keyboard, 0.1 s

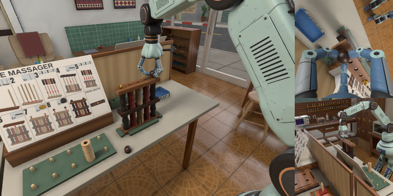R 18 281 658, 0 100 -1, -44 0 -90, 25, tips 0 -22 132, 18 10 132, -17 10 132. Base. Camera 1360, -1 53 85, 100 2 0

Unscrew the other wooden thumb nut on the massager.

> q11 x15 thumb 0 -3 2 index 3 3 2 middle -3 3 2
